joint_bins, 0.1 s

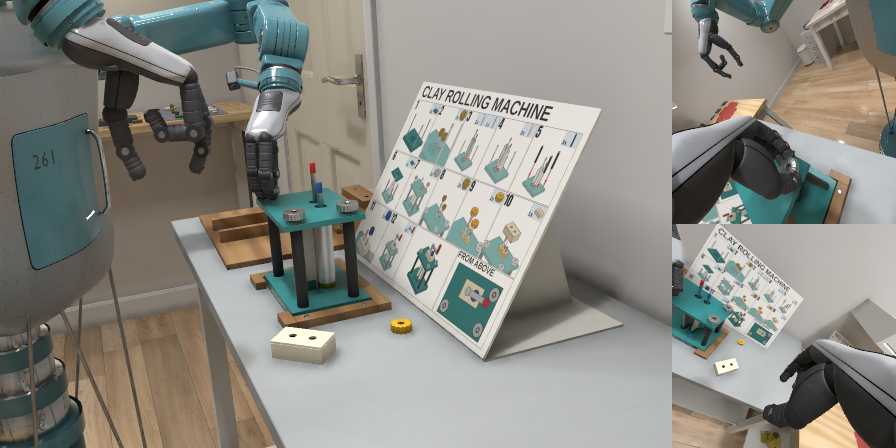R joints 63 67 -20 128 77 -95 33, 448 -302 263, 0 0 -100, 97 26 0, 24, tips 15 19 125, 15 74 125, 6 43 74. L joints 110 35 -103 108 110 -46 -24, 445 37 150, 0 0 -100, -3 100 0, 20, tips 16 -29 124, 24 -64 126, 7 -64 125. Torso joints 250. Base. Camera 730 -923 393, -19 94 -29, 98 17 -8

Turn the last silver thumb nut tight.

128 128 128 128 128 128 128 66 128 128 128 128 128 128 128 128 128 120 118 138 109 143 101 84 12 128 128 128 128 128 128 128 128 128 128 128 128 128
